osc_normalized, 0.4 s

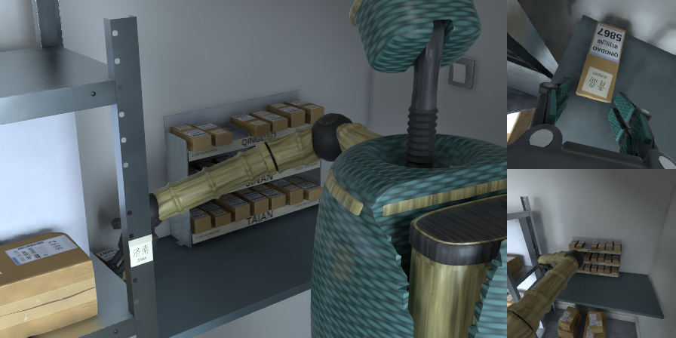R 828 282 27, 44 13 -89, 27 -96 0, 74. Base. Camera -758 665 910, 85 -40 -35, -43 -90 -1

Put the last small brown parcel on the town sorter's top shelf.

[0.000, 0.000, 0.000, 0.000, 0.000, 0.000, 0.40, 0.000, 0.000, 0.000]
